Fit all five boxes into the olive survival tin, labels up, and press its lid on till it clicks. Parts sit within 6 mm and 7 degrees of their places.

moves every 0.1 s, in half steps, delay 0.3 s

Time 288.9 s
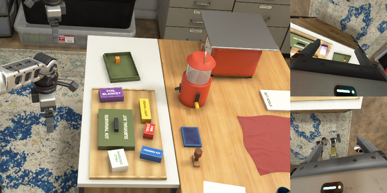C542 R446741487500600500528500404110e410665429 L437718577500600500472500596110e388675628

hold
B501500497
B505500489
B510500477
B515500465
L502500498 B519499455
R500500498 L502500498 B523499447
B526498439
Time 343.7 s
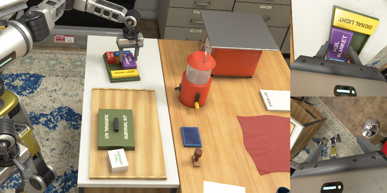C542 R434741418500600500452500412110e367665401 L510778623500600500403500475058e440712635

hold
hold
hold
L500500500500500500510
L500500500500500500506
hold
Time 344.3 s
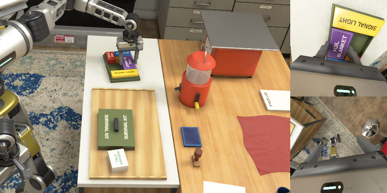C542 R434741418500600500452500412110e367665401 L510782623500600500403500476058e441711634

hold
hold
hold
L500484498
L500468494500500500512
L497456468
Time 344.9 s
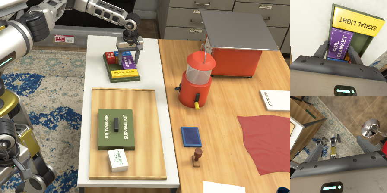C542 R434741418500600500452500412110e367665401 L510782623500600500403500476064e441711634

L497450438e506504498
L496462414
L496478400500498500500
L496492392
L496498390
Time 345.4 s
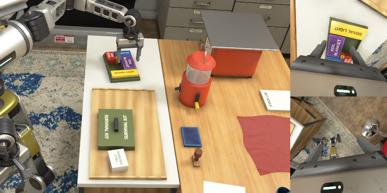C542 R434741418500600500452500412110e367664401 L510772614500600500403500476076e441711634

L496500392
L496500392
L496502392
L496502392
L496500392
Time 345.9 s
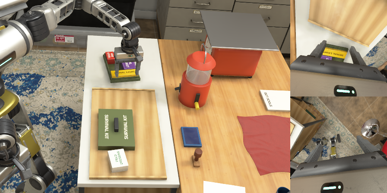C542 R434741418500600500452500412110e367664401 L509770584500600501403500475076e453707631

L496498392e571474441
L494500392498498500500e573470431
L496498392
L496500394
L496500392
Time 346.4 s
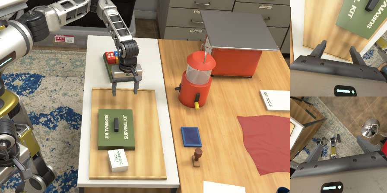C542 R434741418500600500452500412110e367664401 L508770555500600500403500475076e473701618

L496500392
L496500392e544486401
L496500392
L496498392
L496500392
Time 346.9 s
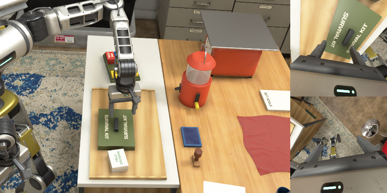C542 R434741418500600500452500412110e367664401 L507770525500600500403500474076e490696595

L496500394
L496498398
L494500406
L497500430
L499500456
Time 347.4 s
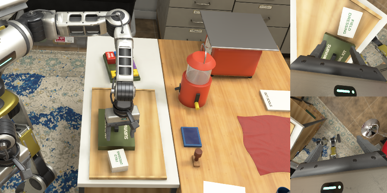C542 R434741418500600500452500412110e367664401 L506770495500600500403500474076e497695567

L500500480498498500500
L500500496
hold
hold
L500512500
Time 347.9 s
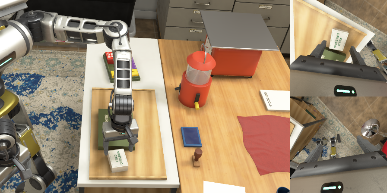C542 R434741418500600500452500412110e367664401 L506770482500600500404500473076e496697551

L502524502
L502536502e500512494
L500542500
L500534500500502500500
L500520500
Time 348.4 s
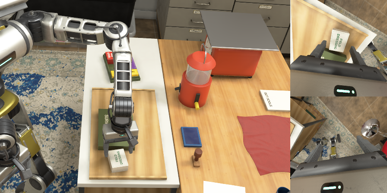C542 R434741418500600500452500412110e367664401 L506773482500600500404500473076e497698551

L500508500
hold
hold
L500500502500500500479
hold
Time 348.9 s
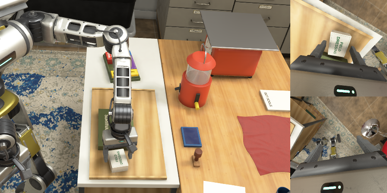C542 R434741418500600500452500412110e367664401 L506780482500600500403500474076e496701550

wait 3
L500500500500500500496
hold
hold
L500484498
L500466502
L500442516
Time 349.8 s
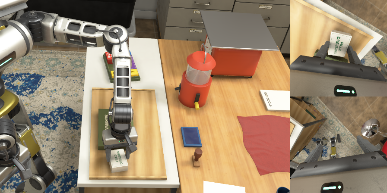C542 R434741418500600500452500412110e367664401 L506780482500600500403500474058e497701550

L499430536
L495442568
L494468596
L494488608
L494496610e484488606
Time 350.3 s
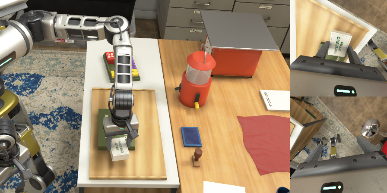C542 R434741418500600500452500412110e367664401 L506767488500600499403500474058e497695555

L492500612e476494604
L492500610
L492502610
L494500612
L494500610
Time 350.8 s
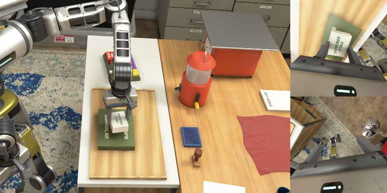C542 R434741418500600500452500412110e367664401 L503764517500600499403500474058e494691584

L494500610502502500500
L494500610
L492500610
L492500612
L492500610
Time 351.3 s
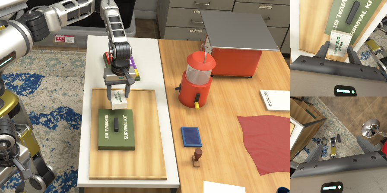C542 R434741418500600500452500412110e367664401 L501764548500600499403500475058e478697612

L494500610e407540548
L494500610e409542538
L494500610e416538525
L492500610e420528519
L494504610e428524513
